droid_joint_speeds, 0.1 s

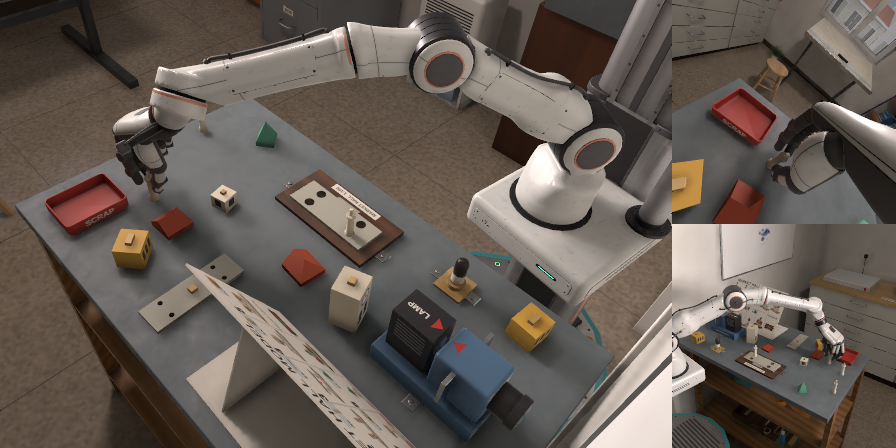R joints 31 55 50 -50 62 46, 728 -491 58, 0 1 -100, 21 -98 -1, 25, tips 21 43 176, 34 90 178, 9 90 178, -14 57 94, -30 55 85. Torso joints 429. Camera 964 373 849, -44 -52 -73, -80 60 6

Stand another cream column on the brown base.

[0.00, 0.01, -0.02, 0.00, 0.00, 0.00, 0.81, 0.000, 0.000, 0.000, 0.000, 0.000, 0.000, 0.000, 0.000, 0.000, 0.000, 0.000, 0.000, 0.000, 0.000, 0.000, -0.001]
